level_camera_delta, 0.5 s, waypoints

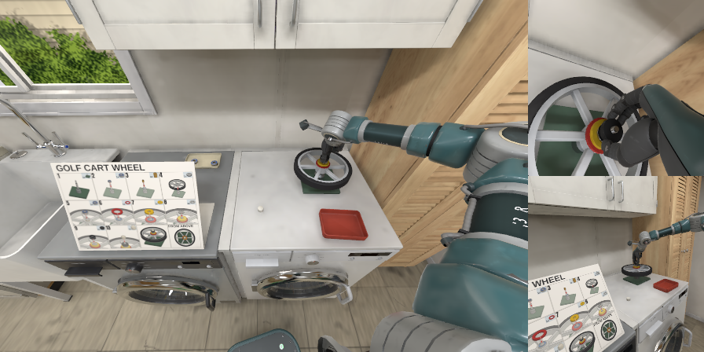R 249 455 564, 2 100 2, 45 -2 89, 28, tips 16 25 124, 24 68 126, 6 68 125, -10 40 63, -21 39 57. Base. Camera 1451, 0 71 71, 100 0 0

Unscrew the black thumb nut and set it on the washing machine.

R500495501500495500485t499513497i499491498m500494498r500501495l500501497 B500500500
